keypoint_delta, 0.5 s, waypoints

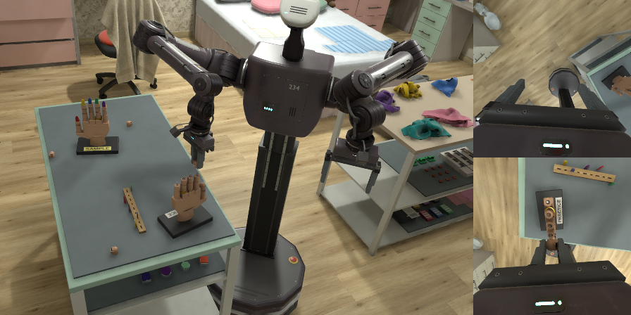R -44 883 1167, -1 100 0, -62 0 78, 23. L 366 713 906, 0 100 0, -97 0 26, 110. Base. Camera 1978, 6 59 81, 99 -10 0

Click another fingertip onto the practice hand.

R500506499487500519515500483 L499500500500500500500500500 B500500500
